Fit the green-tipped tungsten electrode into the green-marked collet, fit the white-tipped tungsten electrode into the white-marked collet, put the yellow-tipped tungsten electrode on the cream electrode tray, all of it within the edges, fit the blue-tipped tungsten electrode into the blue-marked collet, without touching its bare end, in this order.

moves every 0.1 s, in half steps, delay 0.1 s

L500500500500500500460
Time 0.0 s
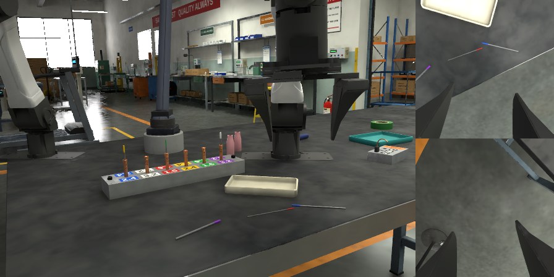C511 R385521388501600503599500485075 L532523366500600503599500485075

L488500509500500500460
L469502524500498500460
L443500547498498500475
L420494569498498500500
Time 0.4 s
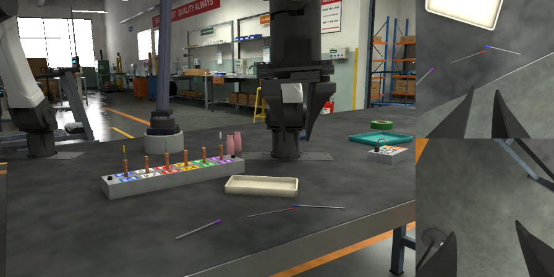C511 R385521388501600503599500485075 L528523369500600503599501486020

L406490578498500500500
L401490582498502499500
L399494582496506499500
L398496587496508499500
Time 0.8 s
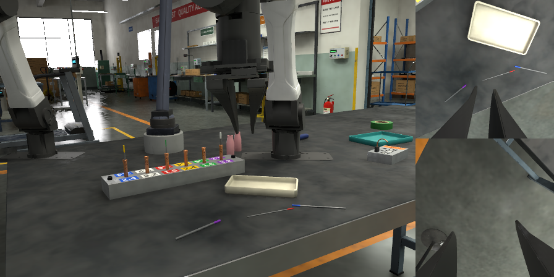C511 R385521388501600503599500485075 L511522382500600501599500484020

L396498589494510499500
L396500589492512500500
L402500581492512500500
L414500570492512502500
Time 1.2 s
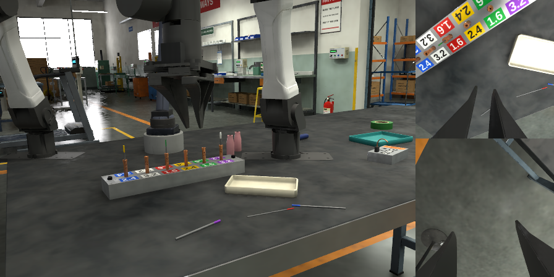C511 R385521388501600503599500485075 L493522397499600498597500477020

L432502558494510501500
L453506542
L471508526498504499500
hold
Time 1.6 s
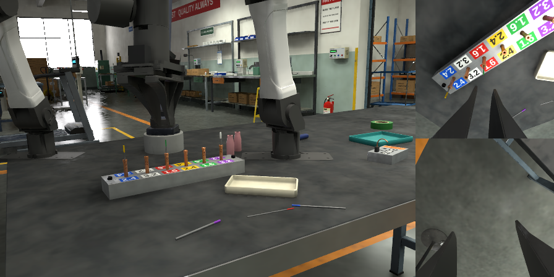C511 R385521388501600503599500485075 L483522405499600495596500473020

L493504504
hold
hold
L502512500504494499500
L507526502512488499500
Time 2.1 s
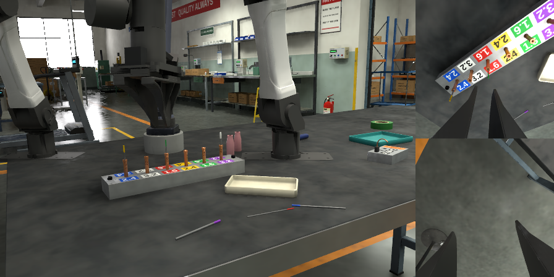C511 R385521388501600503599500485075 L483523406499600495596500472020

L508540506516488498500
L510550506512490497500
L507548502506494499500
L502542501
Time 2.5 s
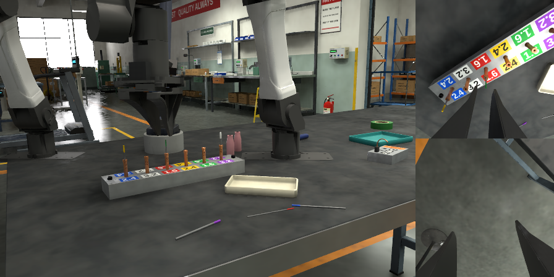C511 R385521388501600503599500485075 L484529406500600502598500478020

L500532500
L500520500
hold
hold
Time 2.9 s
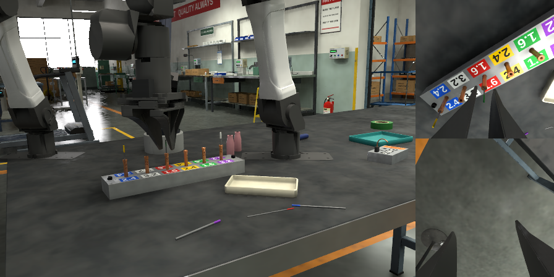C511 R385521388501600503599500485075 L484533406500600502598501478020

L500504500502498500480
hold
hold
hold
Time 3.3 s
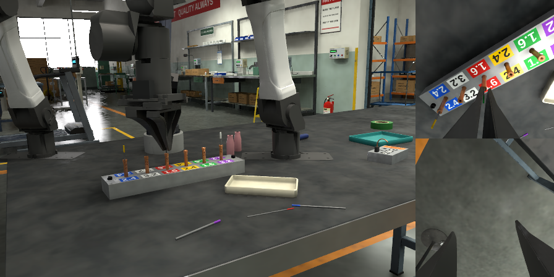C511 R385521388501600503599500485075 L484534406500600502598501479001

hold
hold
L500474500500500500500
L498448500
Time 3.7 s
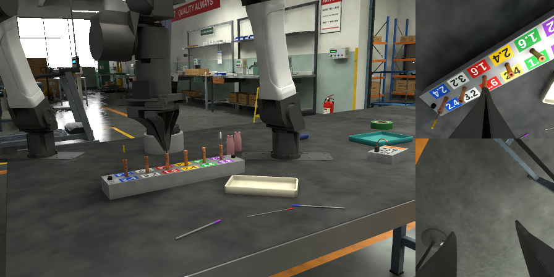C511 R385521388501600503599500485075 L484533407500600502598501478000

L498434499
L498442499499498502500
L498460500
hold
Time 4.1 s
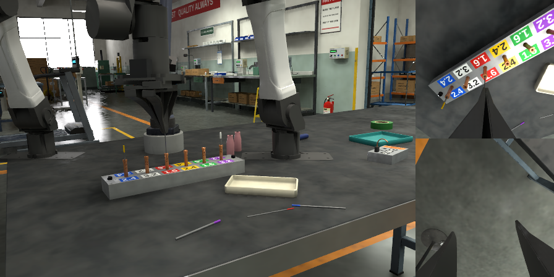C511 R385521388501600503599500485075 L484524407500600502598501479000

hold
hold
L500496502500506502500
L503498503502512501500
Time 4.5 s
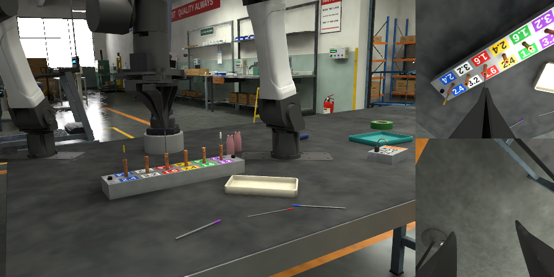C511 R385521388501600503599500485075 L484523406499600502598501478000

hold
hold
hold
hold
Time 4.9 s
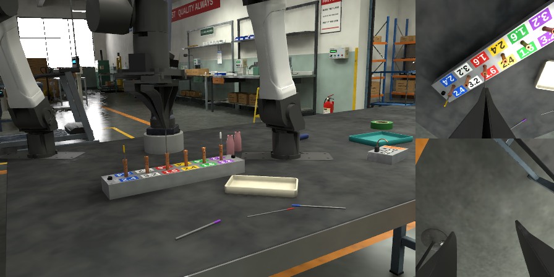C511 R385521388501600503599500485075 L484523407499600503597501474000

L500482502
L505466505
L534460521499496502500
L567466537497490503500
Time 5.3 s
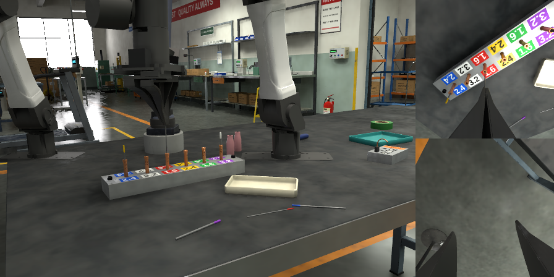C511 R385521388501600503599500485075 L486520407499600503597502475000

L584476548495488503500
L584490548496488501500
L565506538
L542516527501494498500
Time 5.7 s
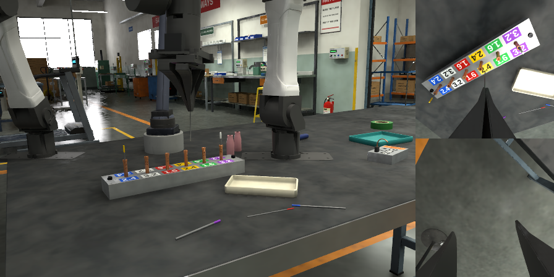C511 R386521388501600503599500486075 L498517414496600499598503481000

L522514513
hold
hold
hold
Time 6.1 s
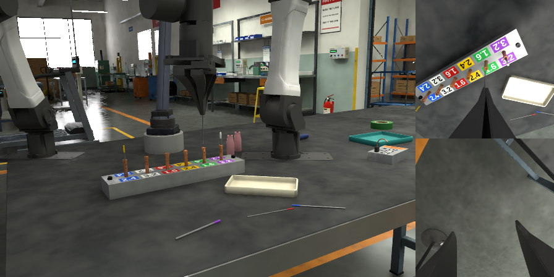C511 R385521388501600503599500485075 L501519416497600500598503482000

L500506500501500498500
L500514500505500495500
L500520498506500492500
L500522498506500492500
hold
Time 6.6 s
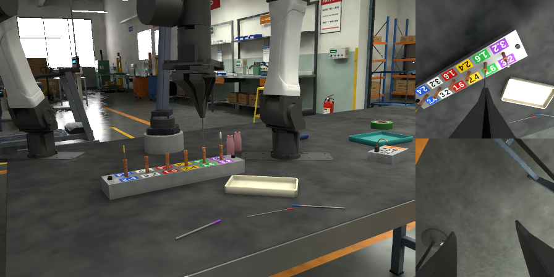C511 R385521388501600503599500485075 L500521415501600503598500482000

L500508500503500497500
L500504500
hold
L500506500
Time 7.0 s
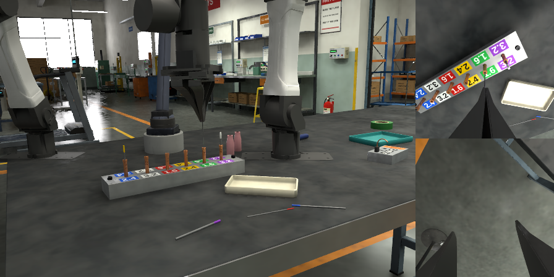C511 R385521388501600503599500485075 L500522416502600504598499481000

L502520500500500500500
L504536499499500502500
L502550501499500502500
L501552504497500503500
L500544502499500502500
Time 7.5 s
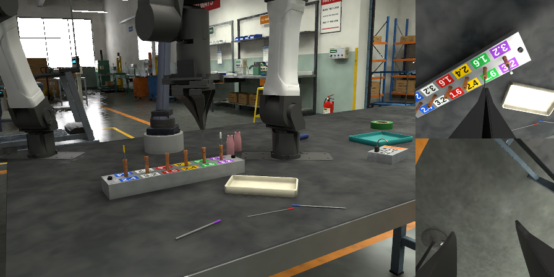C511 R385521388501600503599500485075 L500528416501600503598500481000

L502534501500500500500
L502522501
L502512500
hold
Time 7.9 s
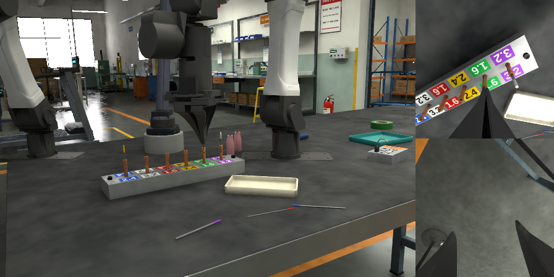C511 R385521388501600503599500485075 L501533416500600502598501482000

hold
L500506502502500500515
hold
hold
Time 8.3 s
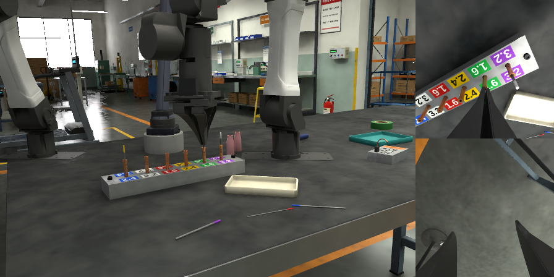C511 R385521388501600503599500485075 L501534416500600503598501482016

L502504500
L502486500500500498500
L500452500498502500500
L512432505498492500505
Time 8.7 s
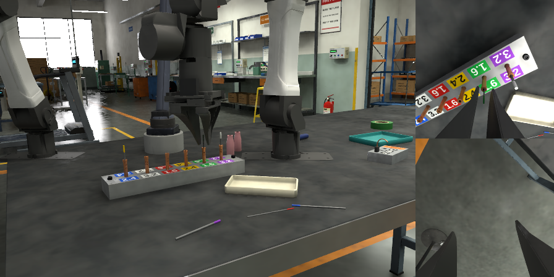C511 R385521388501600503599500485075 L501531416501600503598500481016

L531436517496478501500
L543464526498468499500
L543496525498468500500
L533526519500474498500
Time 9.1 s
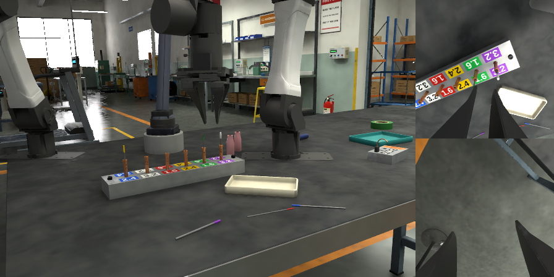C511 R385521388501600503599500485075 L506524419499600501600501496021

L524546513
L512550505501494498500
L504544501
L502530500
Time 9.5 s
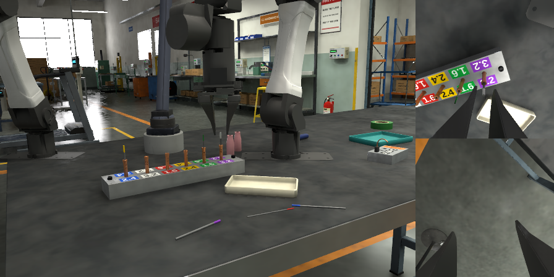C511 R385521388501600503599500485075 L509531421501600502600499501021

hold
hold
hold
L502504500502498500480
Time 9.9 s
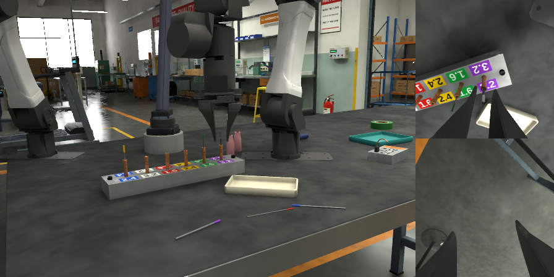C511 R385521388501600503599500485075 L509533421500600502600500501021

hold
hold
L502504501
hold
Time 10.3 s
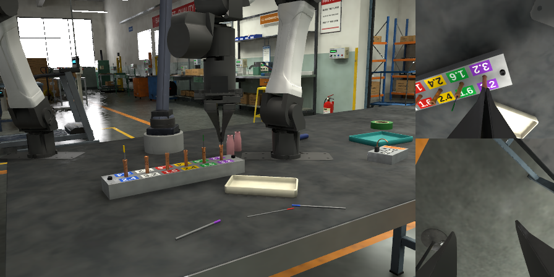C511 R385521388501600503599500485075 L509533421500600502600500502002

hold
L500474500500500500500
L496448499
L497434497
L500440498499500502500
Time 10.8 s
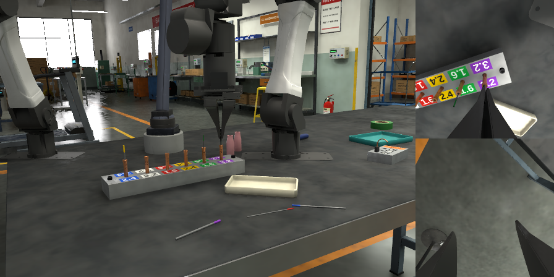C511 R385521388501600503599500485075 L509528421500600503600500502002

L500462498
hold
L498492499498500500500
L498494500
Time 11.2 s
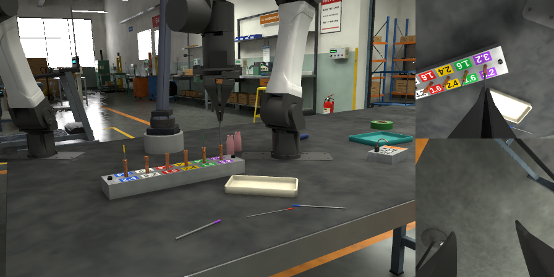C511 R385521388501600503599500485075 L509523420500600503600500501002

hold
L500492498
L500478498
L494466499
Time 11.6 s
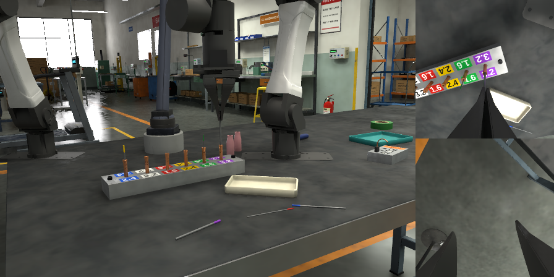C511 R385521388501600503599500485075 L509522420500600502600500502002

L465466498500502500500
L432476492500506498500
L406488469500508498500
L396494445498506499500
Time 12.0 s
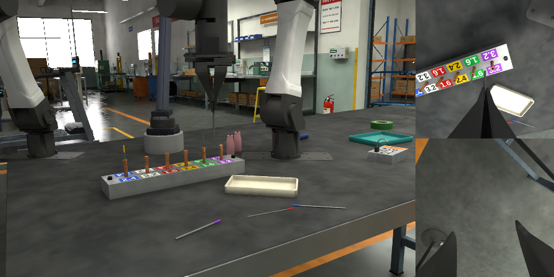C511 R385521388501600503599500485075 L501517420500600502600500500002

L395500431498508500500
L401504430498508500500
L415506436498508500500
L430508447498506500500
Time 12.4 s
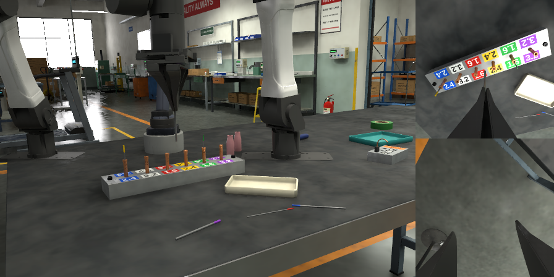C511 R385521388501600503599500485075 L484517409500600501600500496002

L452514464
L472520480500504500500
L487516491
L492508494
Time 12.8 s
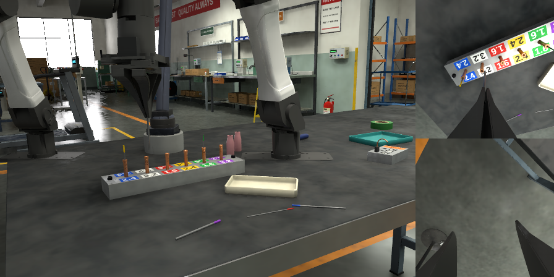C511 R385521388501600503599500485075 L477519403500600502600500493002

hold
hold
L492500494496482499500
L489498490493466498500
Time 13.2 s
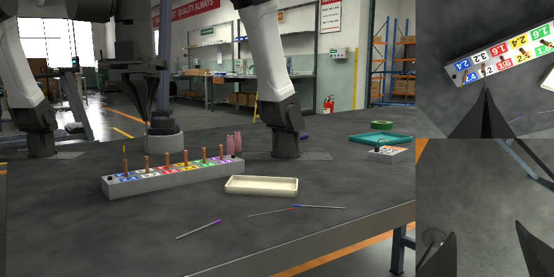C511 R385521388501600503599500485075 L477520403500600501600500496002

L489498490493466498500
hold
hold
hold
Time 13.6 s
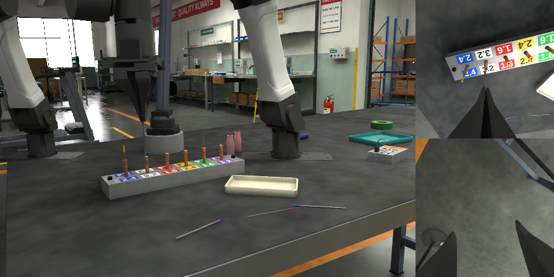C511 R385521388501600503599500485075 L475520402502600499599498510002

L498498500500506502500
L499498502502510501500
L497508505504510499500
L499518502505506495500
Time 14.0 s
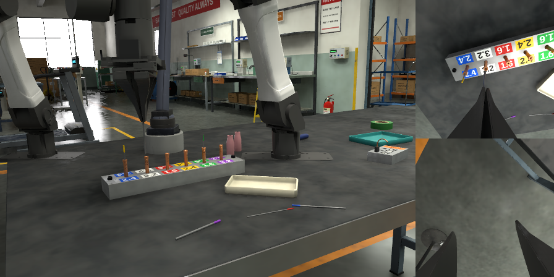C511 R385521388501600503599500485075 L475520402501600500600499506002

L498518500505502495500
L498512500
hold
hold
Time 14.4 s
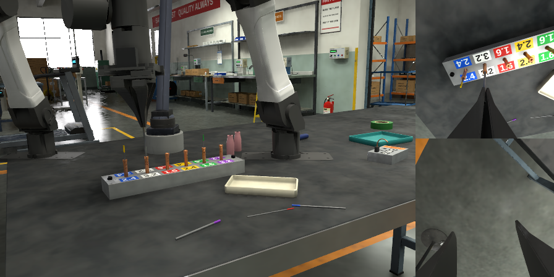C511 R385521388501600503599500485075 L475522402503600501600496506002

L502520500502500501500
L503536497501498504500
L504552499
L503564497502500501500
L503556497502500501500
